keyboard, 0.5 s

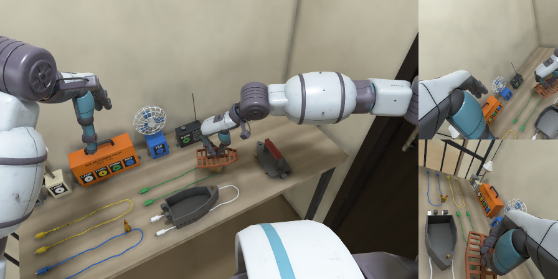R -19 727 635, 0 100 1, -95 0 32, 0, tips 22 46 153, 33 64 154, 8 67 154. L -282 431 471, 0 100 0, 8 0 -100, 119, tips 21 14 152, 30 -130 154, 6 -130 154. Camera 927, -4 73 68, 100 6 0

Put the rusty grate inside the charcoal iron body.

R> a80 f34 s93 q14 thumb -1 1 1
